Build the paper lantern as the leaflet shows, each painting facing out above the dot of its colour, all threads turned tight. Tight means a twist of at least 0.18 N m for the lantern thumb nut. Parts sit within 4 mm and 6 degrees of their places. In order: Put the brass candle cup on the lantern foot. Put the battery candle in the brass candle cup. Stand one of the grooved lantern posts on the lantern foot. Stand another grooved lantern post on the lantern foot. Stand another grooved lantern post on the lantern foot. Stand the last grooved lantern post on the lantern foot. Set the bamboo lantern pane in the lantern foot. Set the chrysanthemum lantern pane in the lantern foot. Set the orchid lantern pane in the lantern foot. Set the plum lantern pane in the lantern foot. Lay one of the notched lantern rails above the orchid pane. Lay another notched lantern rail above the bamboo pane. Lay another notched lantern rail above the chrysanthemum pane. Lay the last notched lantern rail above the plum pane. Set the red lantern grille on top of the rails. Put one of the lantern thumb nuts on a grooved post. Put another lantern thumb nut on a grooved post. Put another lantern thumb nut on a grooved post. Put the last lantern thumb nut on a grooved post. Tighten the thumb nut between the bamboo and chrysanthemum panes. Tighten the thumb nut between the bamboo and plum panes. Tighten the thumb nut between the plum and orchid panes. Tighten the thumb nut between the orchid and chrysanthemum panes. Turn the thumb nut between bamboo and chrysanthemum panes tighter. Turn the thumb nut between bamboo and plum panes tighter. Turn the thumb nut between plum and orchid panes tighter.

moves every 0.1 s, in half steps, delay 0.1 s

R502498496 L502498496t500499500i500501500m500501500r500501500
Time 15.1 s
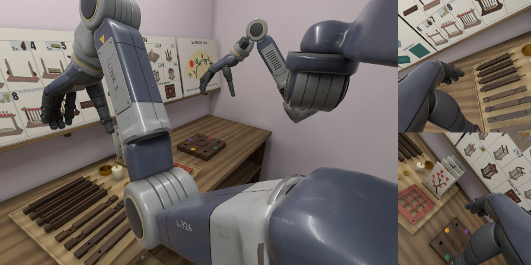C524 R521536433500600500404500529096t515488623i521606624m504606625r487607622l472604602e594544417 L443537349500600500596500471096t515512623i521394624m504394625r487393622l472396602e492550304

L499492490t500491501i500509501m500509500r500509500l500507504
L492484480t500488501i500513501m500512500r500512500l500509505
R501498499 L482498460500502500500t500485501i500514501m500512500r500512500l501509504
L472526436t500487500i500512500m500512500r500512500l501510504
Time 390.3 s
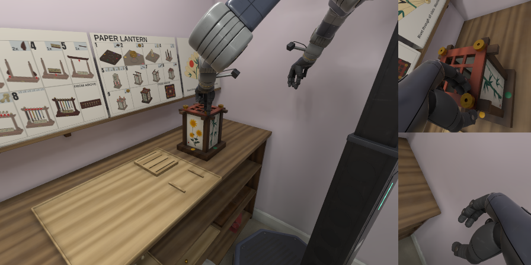C524 R617538487500600500503500600034t515523625i524571626m506571625r490540567l479539560e594461392 L514562453501600500508500400034t515478624i523429625m507429625r490460566l479461559e515495351

hold
L500502500500500500500
hold
Lt500495500i500505500m500505500
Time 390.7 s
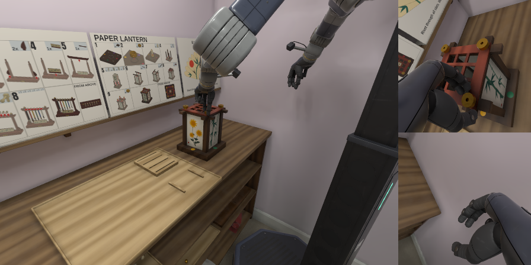C524 R617538487500600500503500600034t515523625i524571626m506571625r490540567l479539560e594460392 L514562453500600500510500401034t515478624i523429625m507429625r490460566l479461559e515495351

hold
Li500505500m500505500
Lt500496500i500505500m500506500
Lt500496500i500505500m500506500
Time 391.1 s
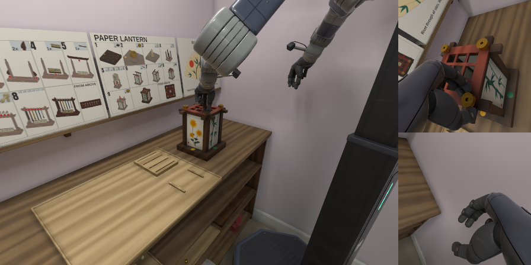C524 R617538487500600500503500600034t515523625i524571626m506571625r490540567l479539560e594461392 L514562453500600500510500401025t515474624i523434626m507434626r490460566l479461559e516495351

Lt500496500i500506500m500506500
Lt500499499i500501499m500502499
Lt501490497i499504498m499504497r500499498l500500499
Lt501482495i499507497m499507496r500500497l500500497
Lt502479494i499509497m499509496r500500497
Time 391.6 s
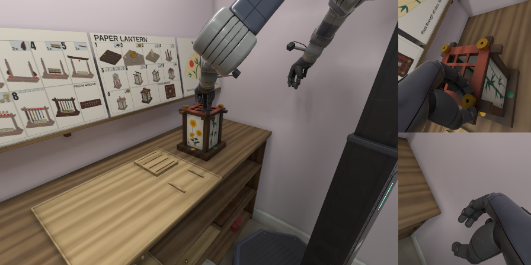C524 R617538487500600500503500600034t515523625i524571626m506571625r490540567l479539560e594461392 L514562453500600500510500401020t515472624i524437625m507438625r490460566l479461559e515495351

L503498500500504500500t502481494r500500497l501500497
L503498500500518500500t501488497i499507498m500507498r500500497
L504498499500534500500r500500497l501499498
L503500500500548500500r500500497l500500498e429434529
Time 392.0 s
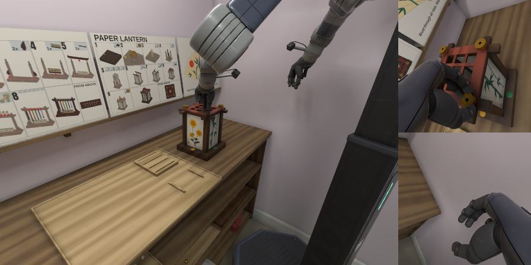C524 R617538487500600500503500600034t515523625i524571626m506571625r490540567l479539560e594461392 L514562453500600499504499400017t516470624i524438625m506438625r490460562l479461555e512492352

L501500499500558500500l500500498e442446537
L500500500500562500500t500485495i498508498m500507497r500499497l500500498
L503500500500570500500t500482494i498509497m500508496l500499498
L504498499500580500500t500481494m500509496
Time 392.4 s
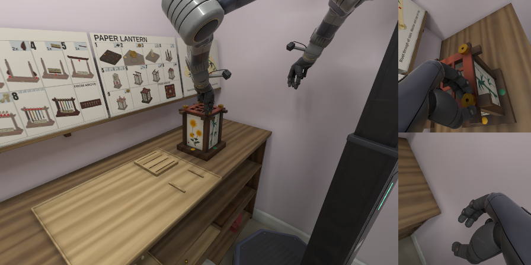C524 R617538487500600500503500600034t515523625i524571626m506571625r490540567l479539560e594461392 L513562453500600499464499407017t516470624i524438625m506439625r491460559l479460553e499481359

L504498499501588499500r499499499l500499499
L504498502500598497500t499482494l500499499
L503498500500606500500t499484495m500507497r499499499e478492604
L504498499500608500500t499482494m500508497r500499499
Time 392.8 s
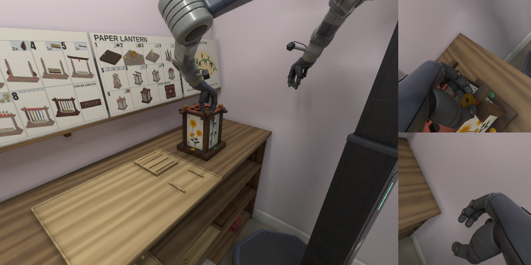C524 R617538487500600500503500600034t515523625i524571626m506571625r490540567l479539560e594461392 L514562453500600499414500448017t516470624i524438625m506439625r490459557l478459551e496482373

L504498499500608500500r500498499e489480616
L504498499500608500500
L503498500500610500500m500509496e508476609
L504498499500610500500
